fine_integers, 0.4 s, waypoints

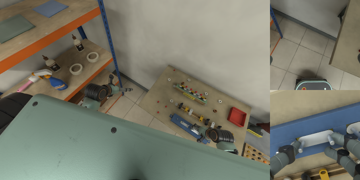R 308 -394 899, 20 -1 -98, 51 85 10, 38, tips 0 -28 145, 12 31 147, -12 22 145. L 392 204 1095, 60 -17 -78, -2 -98 20, 126, tips 0 75 145, 12 -74 147, -12 -74 147. Base. Camera 111 17 1687, 44 13 -89, 29 -96 0
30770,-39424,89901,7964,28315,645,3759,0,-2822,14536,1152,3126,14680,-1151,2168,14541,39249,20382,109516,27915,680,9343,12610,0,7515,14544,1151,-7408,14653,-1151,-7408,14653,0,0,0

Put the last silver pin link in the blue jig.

31077,-39749,89501,8430,29874,410,2313,0,-2232,14412,1151,2172,14482,-1151,2157,14547,39296,20416,109493,27959,632,9305,12610,0,7516,14543,1151,-7410,14652,-1152,-7410,14652,-6,-28,1
